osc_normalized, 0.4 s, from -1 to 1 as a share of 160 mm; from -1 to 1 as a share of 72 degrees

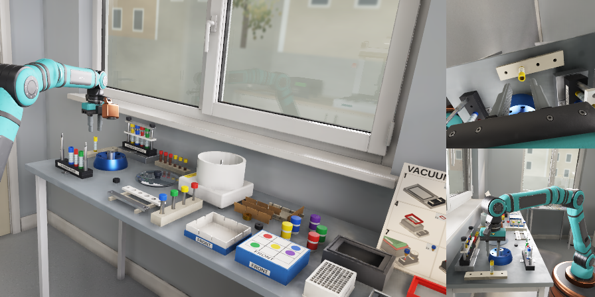R 874 267 126, 0 0 -100, 98 -20 0, 35. Camera -383 -913 533, 89 38 -26, 41 -90 10

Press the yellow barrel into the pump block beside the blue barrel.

[0.004, 0.003, -0.019, 0.000, 0.000, 0.000, 0.37]
